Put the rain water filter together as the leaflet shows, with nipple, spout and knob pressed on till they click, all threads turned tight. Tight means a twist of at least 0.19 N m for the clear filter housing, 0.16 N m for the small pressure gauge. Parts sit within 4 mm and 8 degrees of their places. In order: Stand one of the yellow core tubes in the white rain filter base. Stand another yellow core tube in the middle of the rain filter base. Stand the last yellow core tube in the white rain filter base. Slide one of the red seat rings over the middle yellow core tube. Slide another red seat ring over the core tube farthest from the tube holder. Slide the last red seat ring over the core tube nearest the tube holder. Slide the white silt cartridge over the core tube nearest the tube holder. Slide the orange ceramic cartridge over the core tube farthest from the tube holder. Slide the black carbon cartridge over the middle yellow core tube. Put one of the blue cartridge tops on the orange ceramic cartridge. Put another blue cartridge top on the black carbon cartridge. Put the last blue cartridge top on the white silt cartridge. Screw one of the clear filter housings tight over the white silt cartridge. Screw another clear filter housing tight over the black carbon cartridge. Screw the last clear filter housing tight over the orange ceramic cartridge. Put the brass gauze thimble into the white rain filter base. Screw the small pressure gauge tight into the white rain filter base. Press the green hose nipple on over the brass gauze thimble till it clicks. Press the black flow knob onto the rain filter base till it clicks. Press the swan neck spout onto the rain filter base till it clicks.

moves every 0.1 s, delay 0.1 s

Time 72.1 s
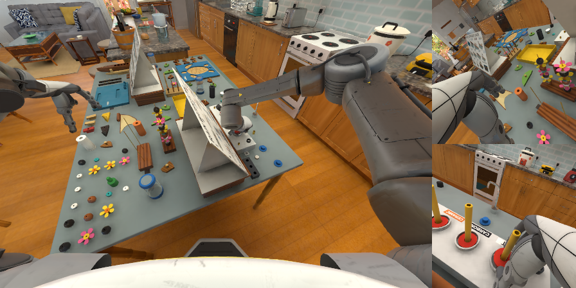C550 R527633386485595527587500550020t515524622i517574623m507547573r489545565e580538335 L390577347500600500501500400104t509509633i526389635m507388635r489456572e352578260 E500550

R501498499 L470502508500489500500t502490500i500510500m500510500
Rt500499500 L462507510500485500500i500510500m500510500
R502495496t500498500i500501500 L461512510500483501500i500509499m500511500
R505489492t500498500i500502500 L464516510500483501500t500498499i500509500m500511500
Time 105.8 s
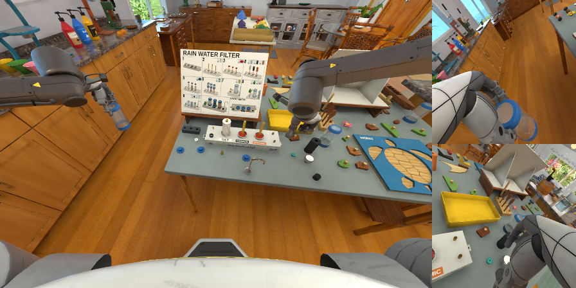C550 R580604353500600500586500550027t515520622i517581624m507547580r489544571e622511300 L390591378500600500534500406050t513484634i526416636m507417635r489453560e353524276 E500550

Lt501483498 B539442536
Lt501483497 B539443536
Lt501483497 B539444536
Lt501483497 B538446534
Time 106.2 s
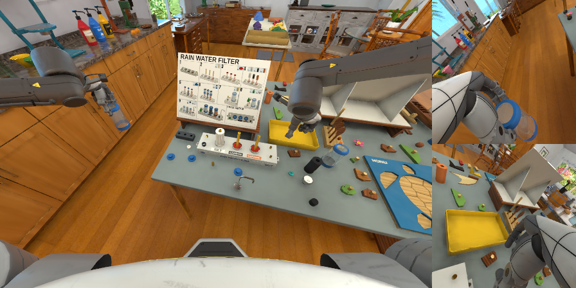C550 R579604353500600500586500550027t515520622i517581624m507547580r489544571e621511300 L389591378500600500534500406051t513484634i526416636m507417635r489453560e352524276 E500550

Lt501483498 B535449532
Lt501483498 B532453530
Lt501483498 B528459526
Lt501483498 B523465522
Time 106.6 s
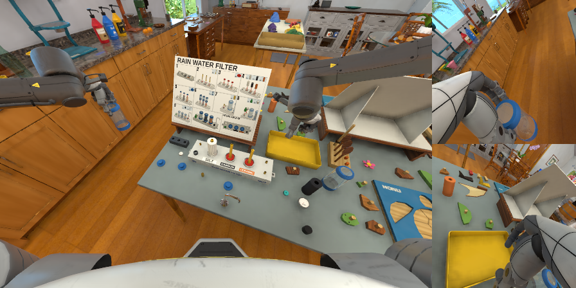C550 R579604353500600500586500550027t515520622i517581624m507547580r489544571e621511300 L389591377500600500534500406051t513484634i526416636m507417635r489453560e352524275 E500550

Lt501483497 B518472518
Lt501483497 B513479513
Lt501483497 B508487508
Lt501483498
